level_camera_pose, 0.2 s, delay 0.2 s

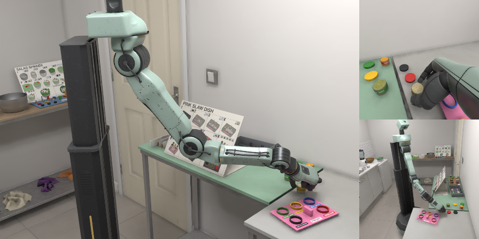R 488 854 1541, 2 87 50, 100 0 -4, 26, tips 19 25 149, 20 87 150, 8 54 75, -14 51 67. Base. Camera 891, -1 33 94, 100 4 0
R622713635502587550600500496026t500500500i500500500m500500500r500500500 B500500500

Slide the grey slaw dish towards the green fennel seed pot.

R619704643498586551600501503028t500499500i500501500m500498513r500498511
